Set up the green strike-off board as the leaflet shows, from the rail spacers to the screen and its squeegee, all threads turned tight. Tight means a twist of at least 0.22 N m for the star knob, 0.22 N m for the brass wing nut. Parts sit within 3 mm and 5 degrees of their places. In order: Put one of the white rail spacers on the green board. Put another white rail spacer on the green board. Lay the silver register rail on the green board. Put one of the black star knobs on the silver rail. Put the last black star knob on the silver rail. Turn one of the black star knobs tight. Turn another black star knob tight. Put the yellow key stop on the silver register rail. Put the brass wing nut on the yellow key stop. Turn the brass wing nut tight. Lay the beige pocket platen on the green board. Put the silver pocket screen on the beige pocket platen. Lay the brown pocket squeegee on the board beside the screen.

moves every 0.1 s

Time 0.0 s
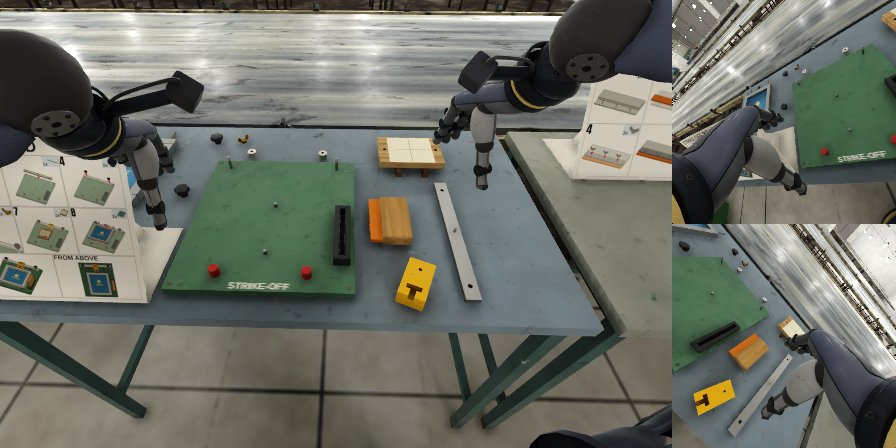C547 R548575351500600500472500596096t515488623i521606624m504606625r487607622l472604602e618511278 L441577334500600500528500404096t515512623i521394624m504394625r487393622l472396602e383553269 E484547

hold
R500498500 L500498500
R500494500e500494500 L500494500e500494500
R500487500e500486500 L500487500e500487500
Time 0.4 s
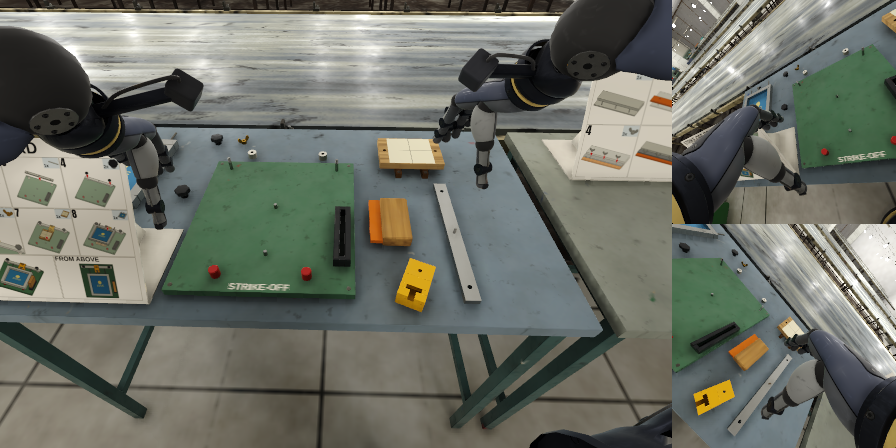C547 R548575351500600500472500596096t515488623i521606624m504606625r487607622l472604602e618512278 L441577334500600500528500404096t515512623i521394624m504394625r487393622l472396602e383554268 E484547

R500481499e500481500 L500481499e500481500
R500477499e500479499 L500477499e500478500
R500474500e500479499 L500474500e501477501
R500477500e500479499 L500477500e501479501
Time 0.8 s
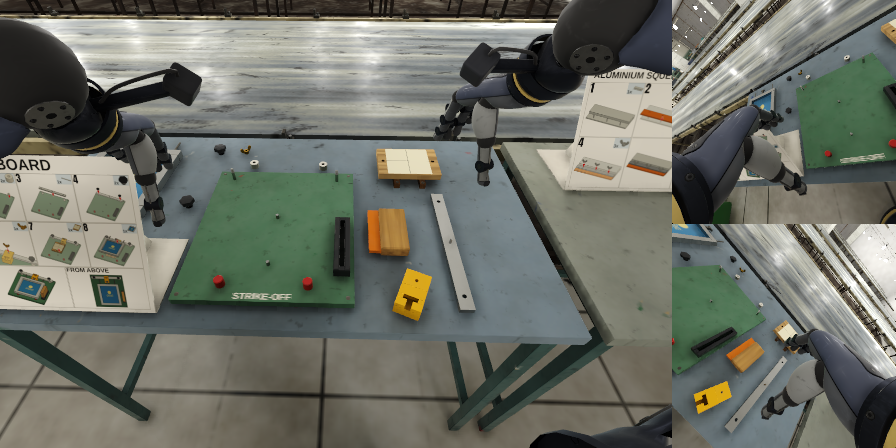C547 R548573351500600500472500596096t515488623i521606624m504606625r487607622l472604602e618512278 L441575334500600500528500404096t515512623i521394624m504394625r487393622l472396602e383554269 E484547

R500480500e500480500 L500480500e500480500
R500480500e500480500 L500481500e500480500
R500480500e500480500 L500480500e500480500
R500480500e500480500 L500479500e500480500
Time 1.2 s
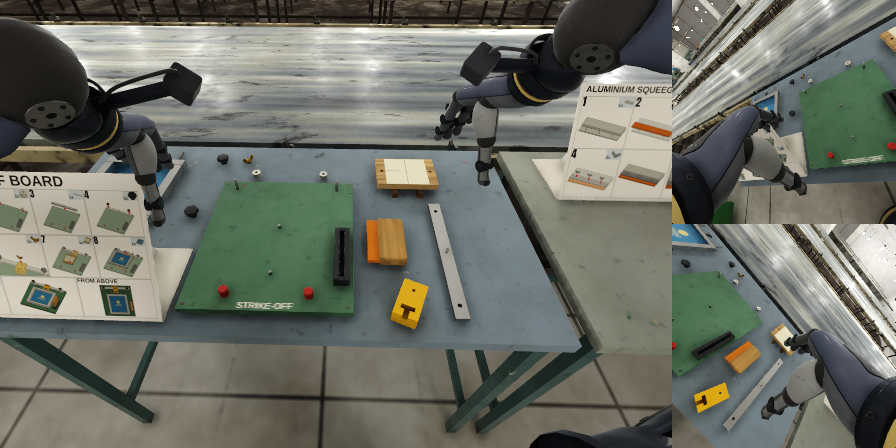C547 R548573351500600500472500596096t515488623i521606624m504606625r487607622l472604602e618512278 L441576334500600500528500404096t515512623i521394624m504394625r487393622l472396602e383554269 E484547

R500481500e500480500 L500481500e500481500
R500481500e500481500 L500481499e500481499
R500481500e500481500 L500481499e500481499
R500480500e500481500 L499480500e500481500
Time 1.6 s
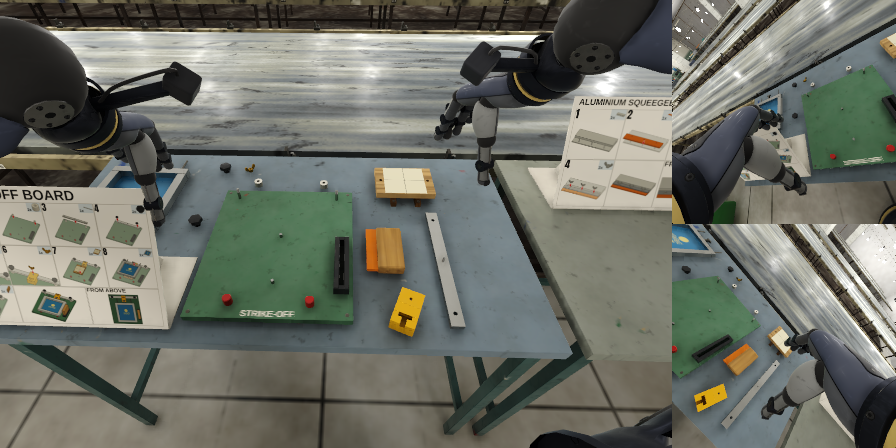C547 R548573351500600500472500596096t515488623i521606624m504606625r487607622l472604602e618512278 L441575334500600500528500404096t515512623i521394624m504394625r487393622l472396602e383553269 E484547

R500482499e500481500 L499482500e500482500
R500482499e500481500 L500482500e500481500
R500481500e500481501 L500481500e500480500
R500483500e500481501 L500483500e500481500
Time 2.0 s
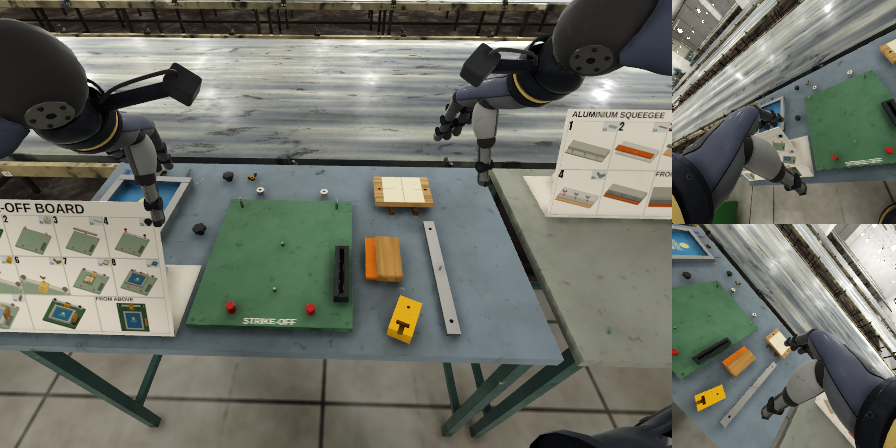C547 R548574351500600500472500596096t515488623i521606624m504606625r487607622l472604602e618512278 L441576334500600500528500404096t515512623i521394624m504394625r487393622l472396602e383554269 E484547

R500488500e500483502 L500488500e499485499
hold
R500499500
L500500500
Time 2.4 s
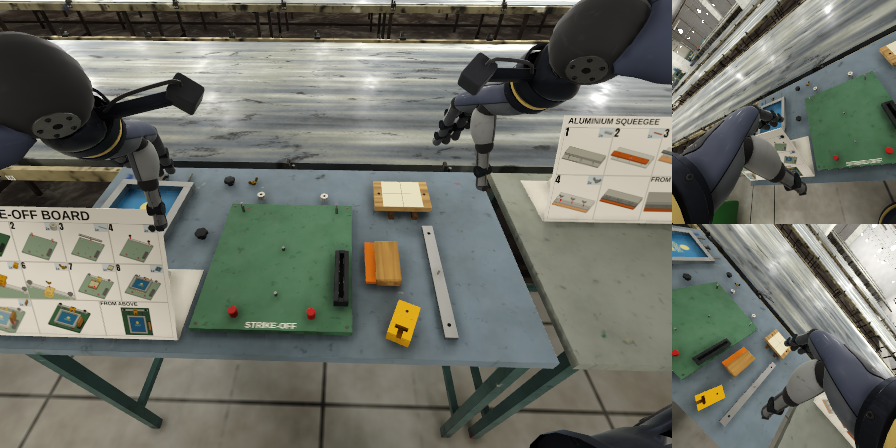C547 R548575351500600500472500596096t515488623i521606624m504606625r487607622l472604602e618511278 L441578334500600500528500404096t515512623i521394624m504394625r487393622l472396602e383554269 E484547

hold
hold
hold
B503500505
B508500516
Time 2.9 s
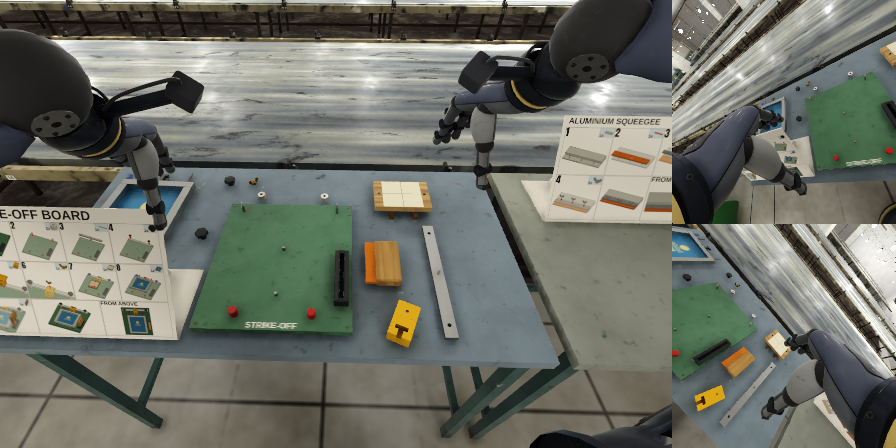C547 R548575351500600500472500596096t515488623i521606624m504606625r487607622l472604602e618512279 L441577334500600500528500404096t515512623i521394624m504394625r487393622l472396602e382554269 E484547

B515500529
R496501503 B521501541
L496502503 B527501552
B531502561
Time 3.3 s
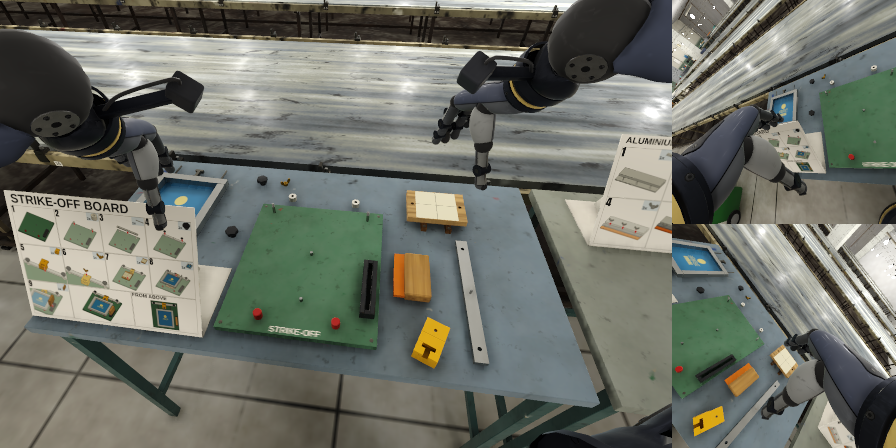C547 R548575351500600500472500596096t515488623i521606624m504606625r487607622l472604602e617511279 L441577334499600500528500404096t515512623i521394624m504394625r487393622l472396602e382553269 E484547

B535502567
R498499500 L498500499 B537502571
B538503573
B538503574
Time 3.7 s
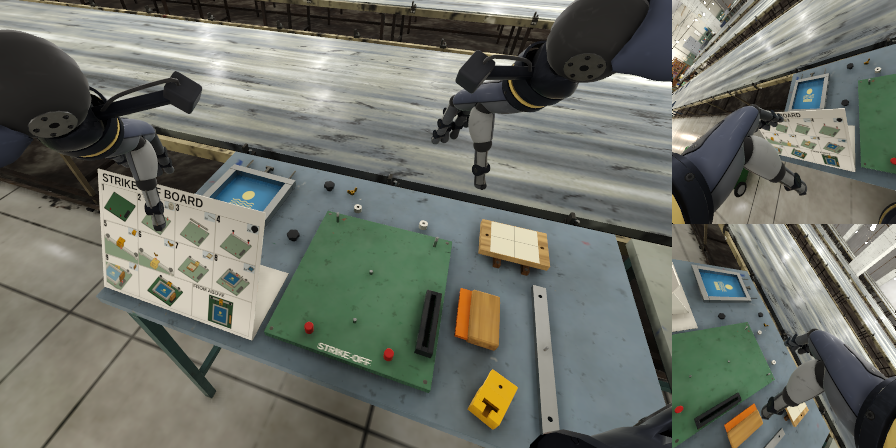C547 R548575351500600500472500596096t515488623i521606624m504606625r487607622l472604602e617511278 L441577334500600500528500404096t515512623i521394624m504394625r487393622l472396602e382554268 E484547

B537503569
B534502564
B530502557
B526501549
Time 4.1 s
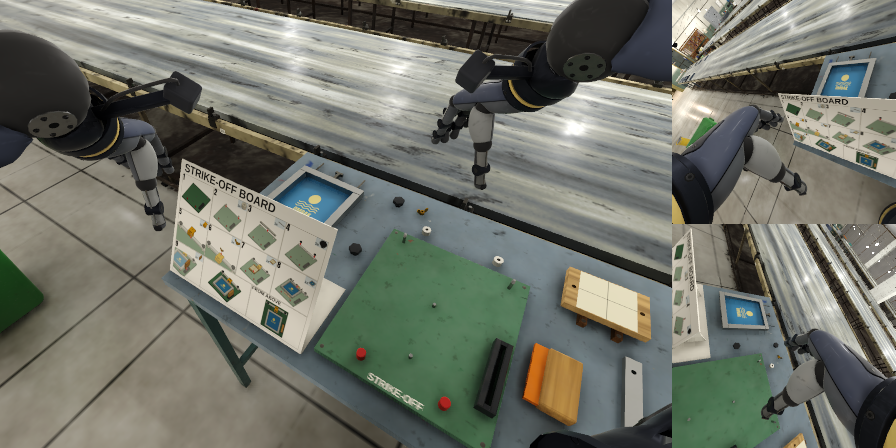C547 R548575351500600499472501596096t515488623i521606624m504606625r487607622l472604602e616511282 L441578333500600500528500404096t515512623i521394624m504394625r487393622l472396602e381553266 E484547

L502498497 B520501538
R502499497 B514501526
R503499497 B507501513
L503498498 B502500501
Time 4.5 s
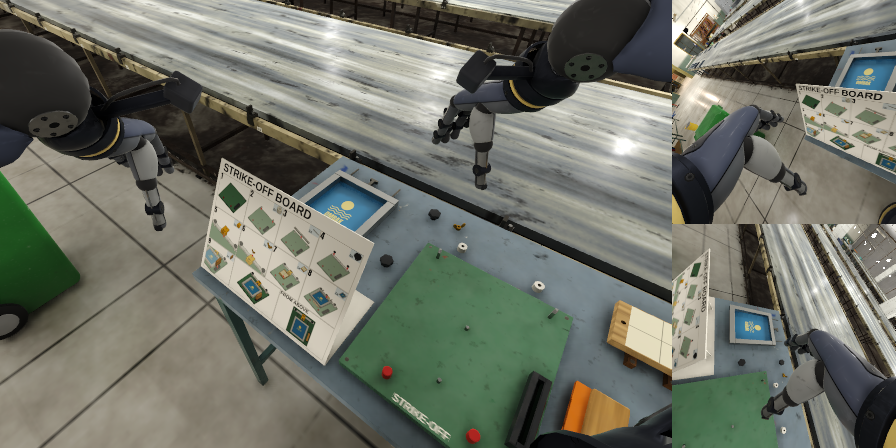C547 R548575351500600500472500596096t515488623i521606624m504606625r487607622l472604602e618511277 L441578333500600500528500404096t515512623i521394624m504394625r487393622l472396602e383553268 E484547

R503499497 B503500490
B506500480
B509500470
R500502503 L500502504 B512500461
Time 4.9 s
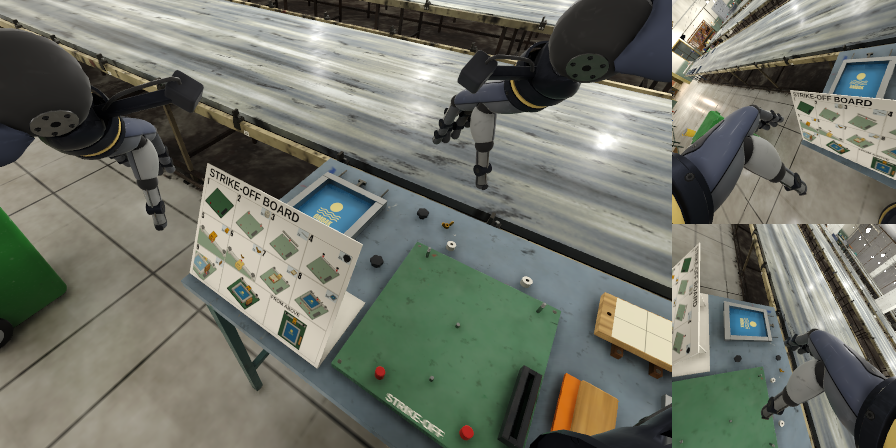C547 R548575351500600500472500596096t515488623i521606624m504606625r487607622l472604602e618511279 L441577334500600500528501404096t515512623i521394624m504394625r487393622l472396602e383554269 E484547

R501501502 B516500452
B518500444
R502500500 L502499500 B520499437
L502499500 B522499430
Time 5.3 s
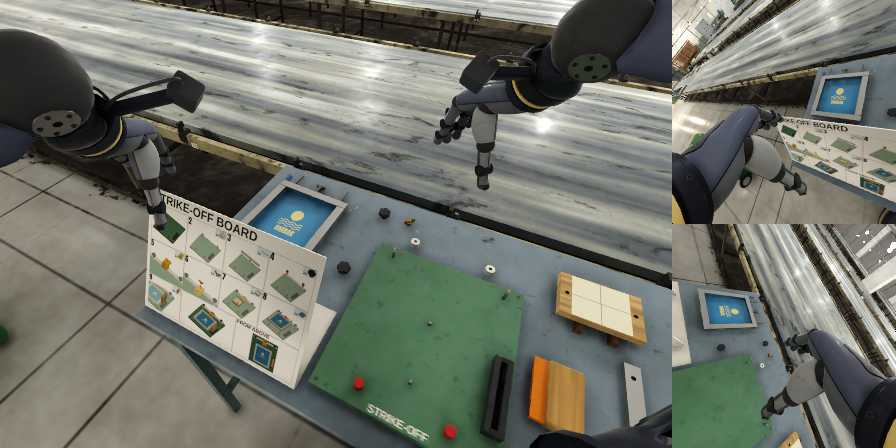C547 R549575351500600500472500596096t515488623i521606624m504606625r487607622l472604602e619512278 L441577334500600500528500404096t515512623i521394624m504394625r487393622l472396602e383553269 E484547

B524499426
B525498422
R500500500 B526498418
L501500500 B526498418
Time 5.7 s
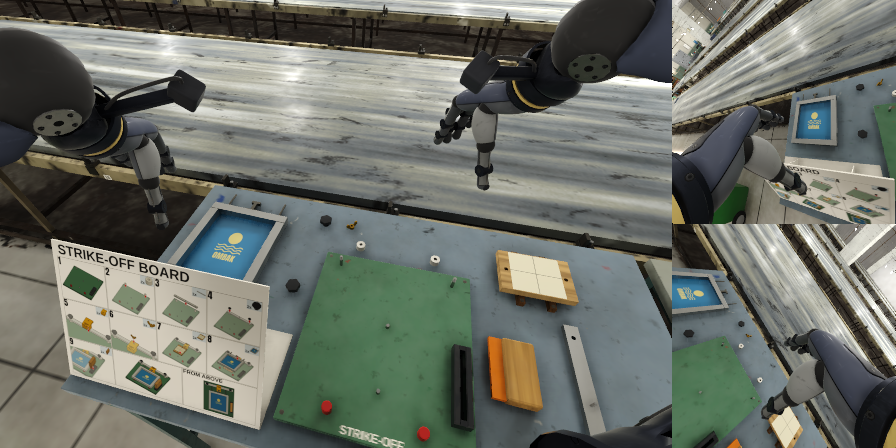C547 R549575350500600500472500596096t515488623i521606624m504606625r487607622l472604602e619512278 L442577334500600500528500404096t515512623i521394624m504394625r487393622l472396602e383553269 E484547

R502500499 B526498419
B525498420
B524498423
B524498427
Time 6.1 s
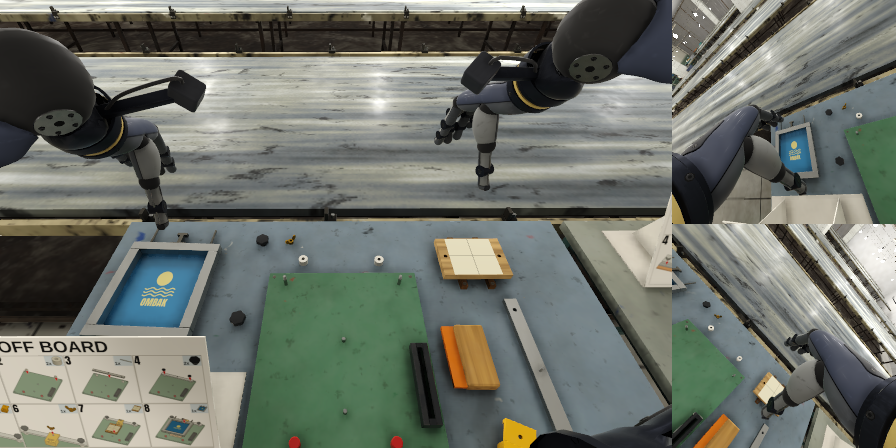C547 R549575350500600500472500596096t515488623i521606624m504606625r487607622l472604602e620512275 L442577334500600500528500404096t515512623i521394624m504394625r487393622l472396602e384553273 E484547

B522498433
B520499439
B517499447
R499499499 B515499455
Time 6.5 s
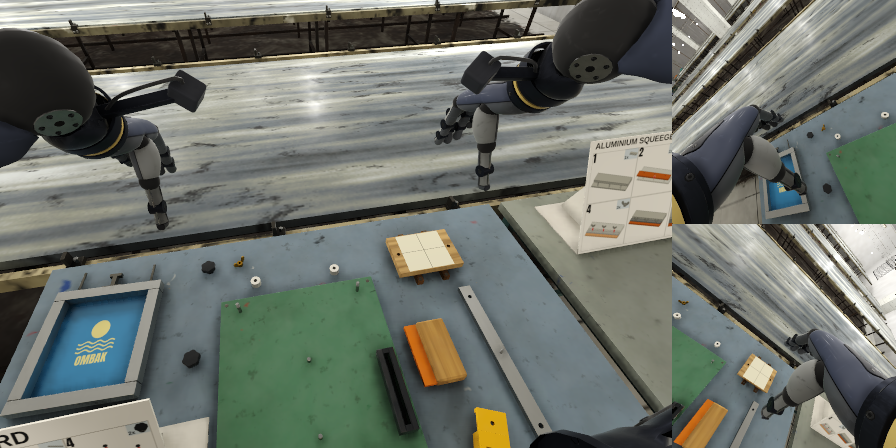C547 R549575350500600500472500596096t515488623i521606624m504606625r487607622l472604602e619512277 L442577334500600500528500404096t515512623i521394624m504394625r487393622l472396602e383553268 E484547

B512499463
L499499498 B509499473
B506499483
R498499499 L498500498 B503499493
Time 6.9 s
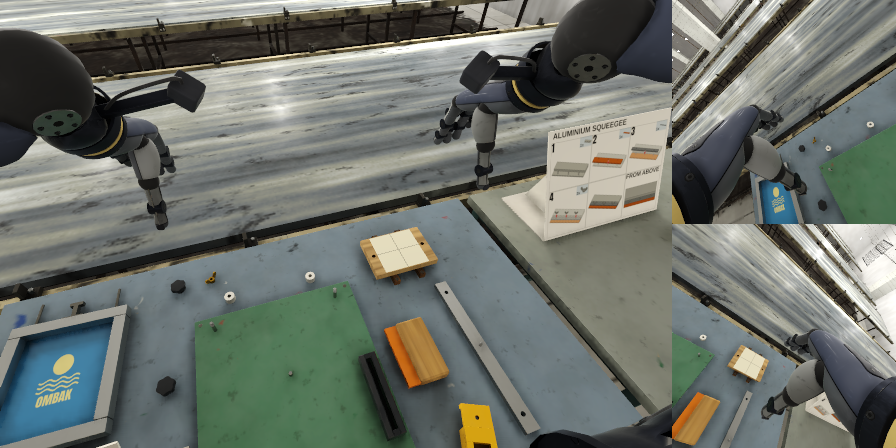C547 R548575350500600500472500596096t515488623i521606624m504606625r487607622l472604602e618512277 L441577334500600500528500404096t515512623i521394624m504394625r487393622l472396602e383553269 E484547

hold
hold
hold
hold
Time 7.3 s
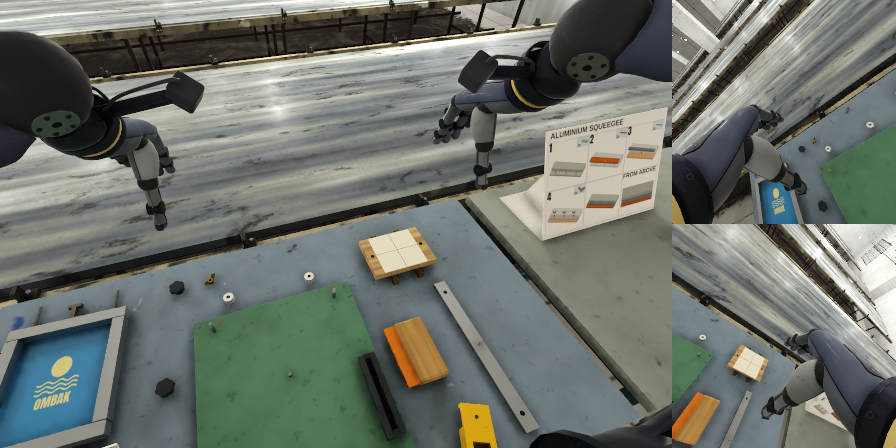C547 R548575351500600500472500596096t515488623i521606624m504606625r487607622l472604602e618511278 L441577334500600500528500404096t515512623i521394624m504394625r487393622l472396602e383554269 E484547

hold
B500500500 E505504
E525518
E551537
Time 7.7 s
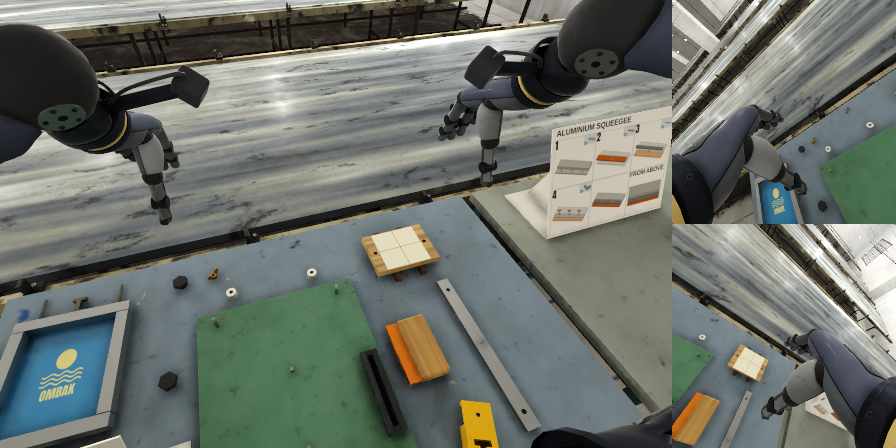C548 R550575350500600500473500596096t515488623i521606624m504606625r487607622l472604602e618511276 L443577335500600500527500404096t515512623i521394624m504394625r487393622l472396602e383553270 E484547

E569550
E565547
hold
hold
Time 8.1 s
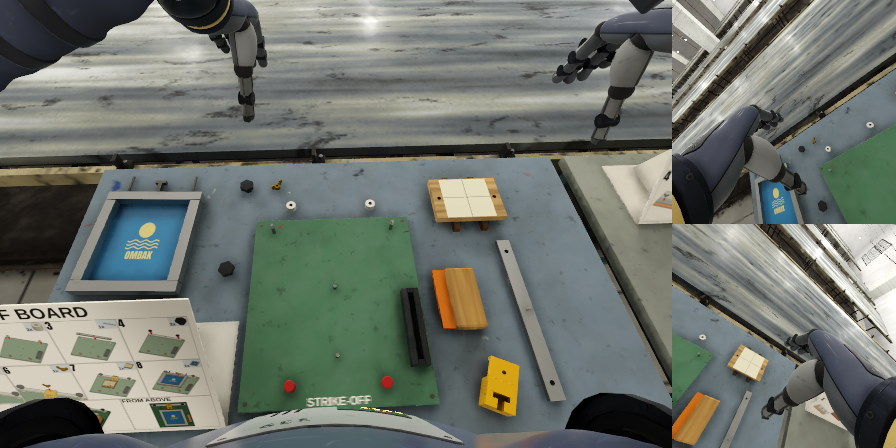C559 R582570334500600500501500600096t515488623i521606624m504606625r487607622l472604602e628507245 L475573350500600500499500400096t515512623i521394624m504394625r487393622l472396602e400549304 E501559

hold
hold
hold
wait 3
Lr500504501
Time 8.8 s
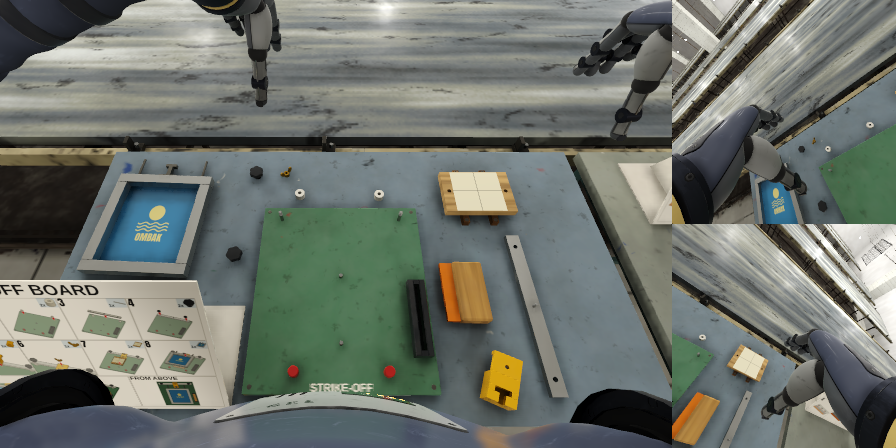C560 R585570333500600500503500600096t515488623i521606624m504606625r487607622l472604602e628506242 L478572350500600500497500400096t515512623i521394624m504394625r487393622l472396602e402549307 E502560

Li501500500m501500500r500524499l501512505
Li502500500m502500500r501558481l504543504
Lr502560455l507563481
Li502500500r503540449l506551456
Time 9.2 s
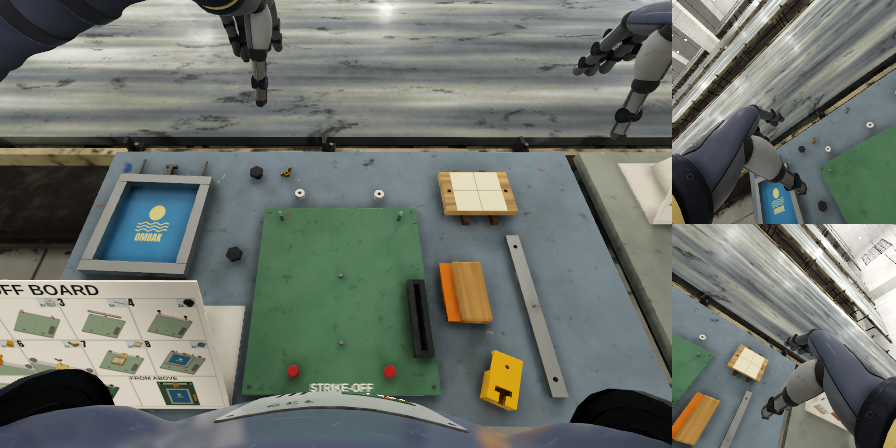C560 R585570333500600500503500600096t515488623i521606624m504606625r487607622l472604602e628506242 L478572350500600500497500400096t515512623i523394624m506394625r489456592l477451598e402549307 E502560

Ll503524456
Lr501501487l500502475
Lr500500497l500500494
Lr500499496l500499497
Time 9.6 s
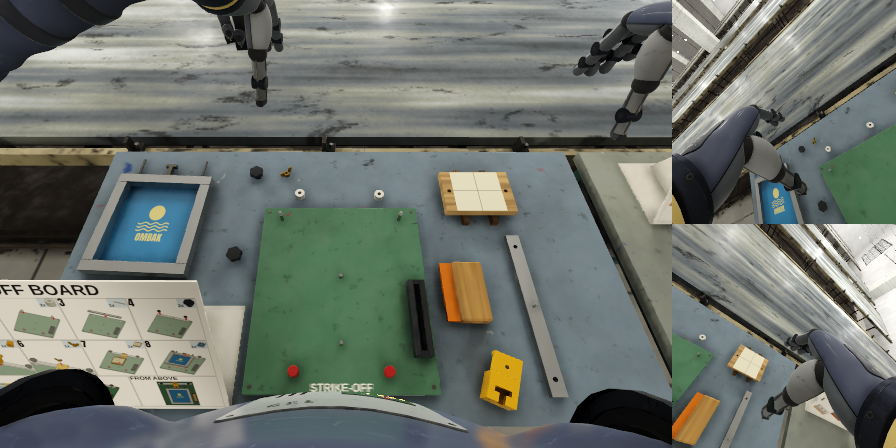C560 R585570333500600500503500600096t515488623i521606624m504606625r487607622l472604602e628506242 L478572350500600500497500400096t515512623i524395624m506394625r490461569l478462562e402549307 E502560

Rr500497501 Lr500499497
Ri501500500m501500500r500476499l501488505 Lr500500498
Ri502500500m502500500r501442481l505457504 Lr500500499
Rr502439455l507437481
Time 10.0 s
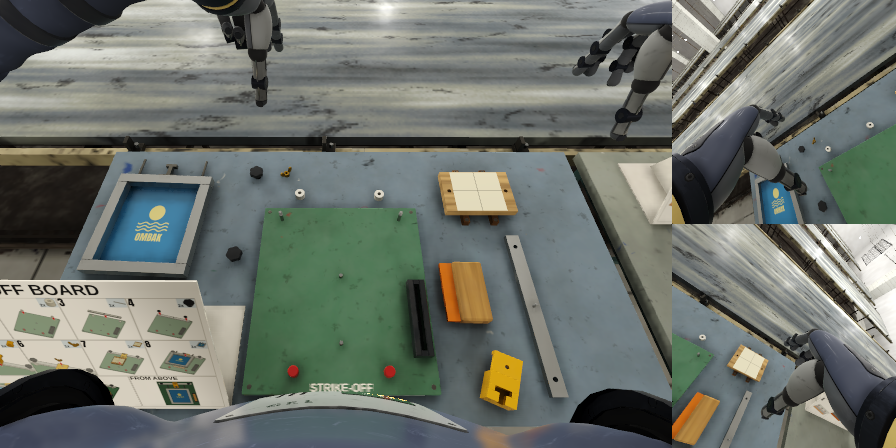C560 R585570333500600500503500600096t515488623i522605624m505606625r487564614l475576609e628506242 L478572350500600500497500400096t515512623i524395624m506394625r490460566l478461560e402549307 E502560

Ri502500500r502461450l505449457
Rr502488466l503476457
hold
Rl500501491
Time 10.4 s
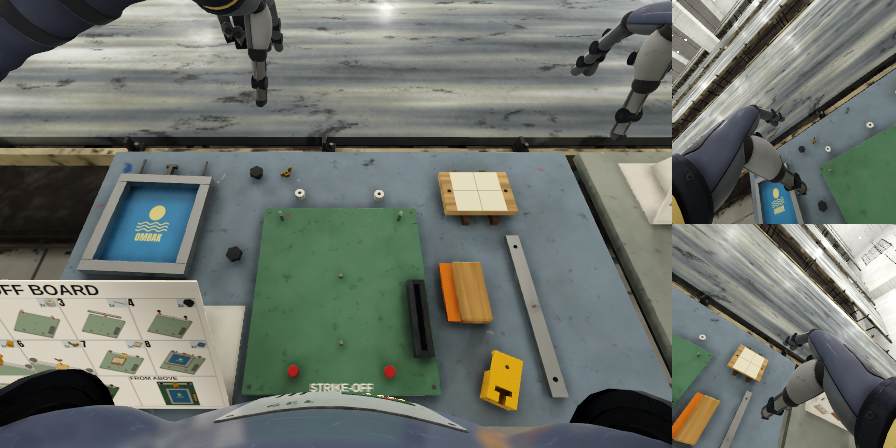C560 R585570333500600500503500600096t515488623i524605624m506606625r490539570l479538563e628506242 L478572350500600500497500400096t515512623i524395624m506394625r490460566l478461560e402549307 E502560

R498502501500499500500t500505501i500491501m500494500r500501496l500501495
R494509503500496500500t500512501i500485501m500488500r500501496l500501497
R492513505500494500500i500486500m500488500
R495509504t500513500i500489500m500488500
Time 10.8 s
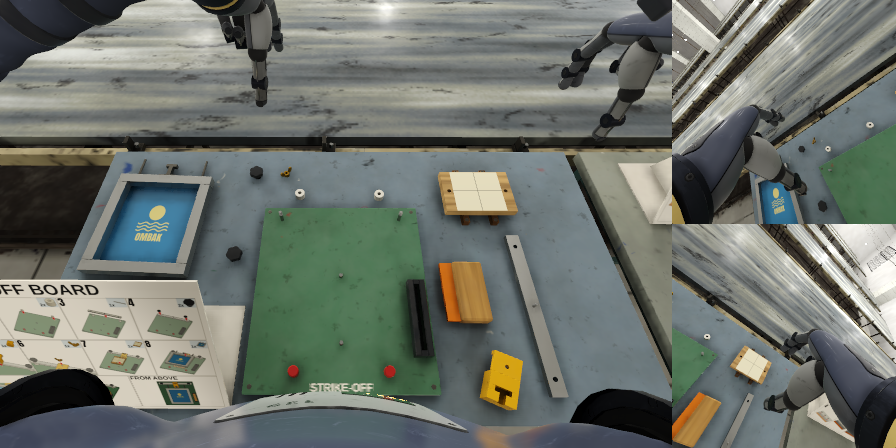C560 R582574334500600500498500600078t515499624i524590625m506595625r490540566l478539560e628507245 L478572350500600500497500400096t515512623i524395624m506394625r490460566l478461560e402549307 E502560

Rt500513500i500488500m500488500
Rt500514500i500487500m500488500
Rt500513500i500489500m501488500
Rt500510500i500495500m501489500
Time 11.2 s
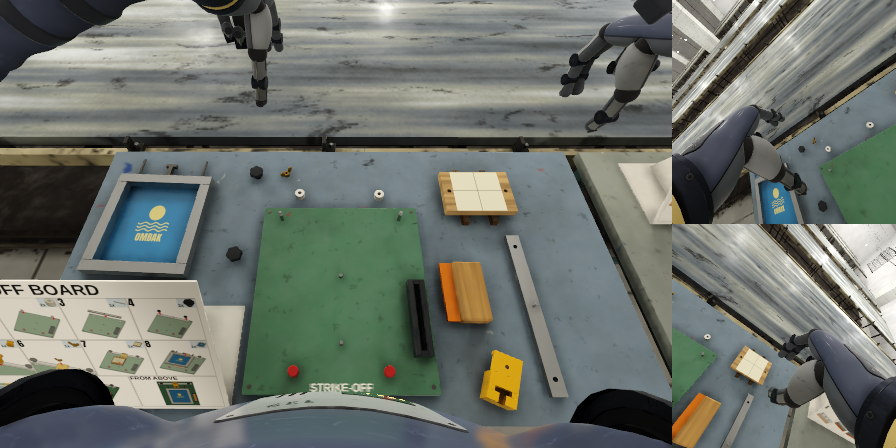C560 R582574334500600500498500600048t515515624i524576625m506580625r490540566l478539560e628507245 L478572350500600500497500400096t515512623i524395624m506394625r490460566l478461560e402549307 E502560

Rt500503500i500497500m500495500
Rt500502500m500496500
Ri500498500
R503499500t500508499i499495499m500495499r500500498l500500498
